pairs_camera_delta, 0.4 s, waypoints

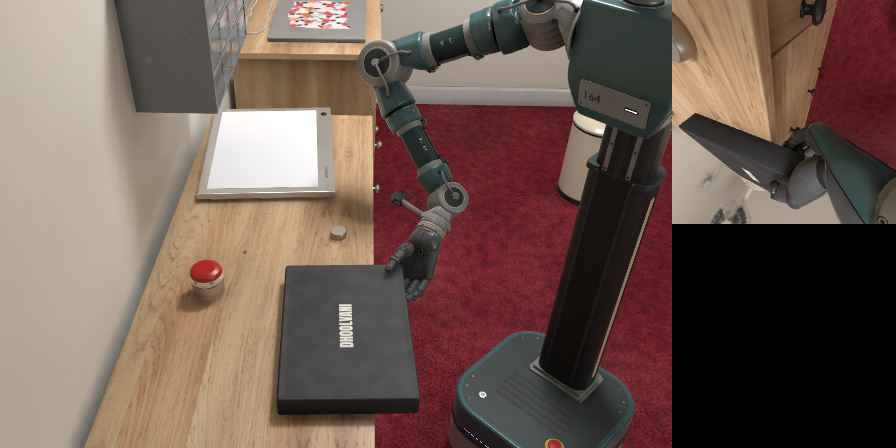R 103 107 1330, -55 34 -76, -10 88 47, 35, tips 15 21 124, 21 71 125, 4 71 125, -13 73 121, -28 79 109. Camera 911, 0 -80 -60

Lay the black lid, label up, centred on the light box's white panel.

position x=+0 y=-6 z=-4 rotation rx=-3.4 ry=-1.3 rz=+1.7 grip=-20 thumb thumb_x=+0 thumb_y=+10 thumb_z=+0 index index_x=+0 index_y=-11 index_z=+0 middle middle_x=+0 middle_y=-11 middle_z=+0 ring ring_x=+0 ring_y=-11 ring_z=+0 little little_x=+0 little_y=-13 little_z=+0
